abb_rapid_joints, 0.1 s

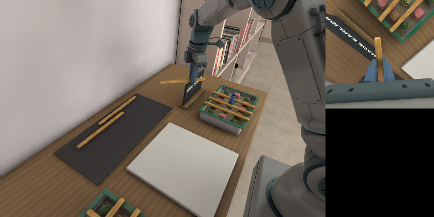R joints 5 32 -40 95 23 61 -94, 497 -285 160, 0 0 -100, -68 73 0, 12. Torso joints 544. Base. Camera 278 387 537, 37 -70 -62, -87 -49 4
MoveAbsJ [4.6,31.9,-39.7,95.2,22.8,61.1,-94.3], vmax, fine, tool0;
g_MoveTo 12.3;
Set_torso [544.1];
Set_base [0.0,0.0,0.0];

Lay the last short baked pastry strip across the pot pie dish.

MoveAbsJ [7.2,30.2,-42.2,98.8,22.9,60.1,-91.4], vmax, fine, tool0;
g_MoveTo 9.8;
